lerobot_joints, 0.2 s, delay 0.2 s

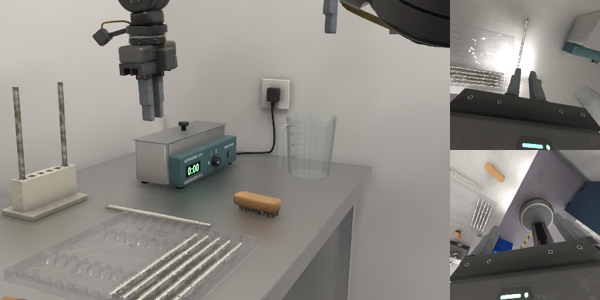R joints 146 -15 -125 86 -37 56 -158, 449 82 351, 0 0 -100, 0 -100 0, 110. L joints -62 147 45 73 -64 31 -6, 627 389 199, 6 -6 -100, 70 -70 9, 18. Torso joints 705. Camera -277 568 337, 92 -32 -22, -33 -94 1
{"right_j1.pos": 146.2, "right_j2.pos": -15.1, "right_j3.pos": -124.6, "right_j4.pos": 86.3, "right_j5.pos": -37.3, "right_j6.pos": 56.4, "right_j7.pos": -158.0, "right_grip.pos": 100, "left_j1.pos": -61.6, "left_j2.pos": 146.7, "left_j3.pos": 45.2, "left_j4.pos": 73.5, "left_j5.pos": -63.6, "left_j6.pos": 31.1, "left_j7.pos": -5.7, "left_grip.pos": 16, "t1.pos": 705.2}

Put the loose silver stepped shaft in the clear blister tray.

{"right_j1.pos": 145.9, "right_j2.pos": -15.1, "right_j3.pos": -124.5, "right_j4.pos": 86.7, "right_j5.pos": -37.2, "right_j6.pos": 55.7, "right_j7.pos": -157.8, "right_grip.pos": 100, "left_j1.pos": -61.8, "left_j2.pos": 146.4, "left_j3.pos": 45.4, "left_j4.pos": 73.8, "left_j5.pos": -63.4, "left_j6.pos": 30.6, "left_j7.pos": -5.5, "left_grip.pos": 16, "t1.pos": 662.8}
